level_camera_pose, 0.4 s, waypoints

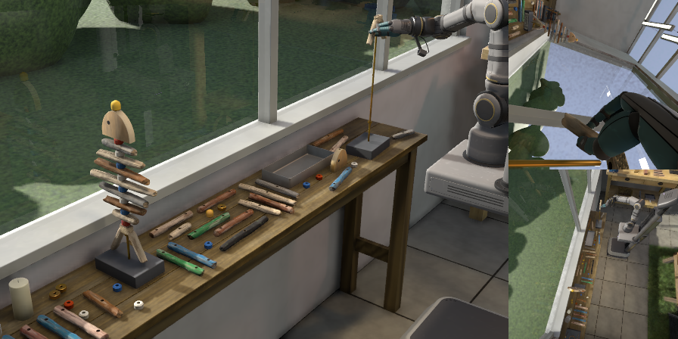R 377 539 2185, -87 30 40, -50 -48 -72, 5, tips 14 26 104, 14 50 105, 6 38 52. Base. Camera 957, 0 42 91, 100 0 0
R594635796413530540450452428005t500500500i500500500m500500500 B500500500

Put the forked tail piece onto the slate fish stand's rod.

R594637796410523537456453423000t501511496i502489496
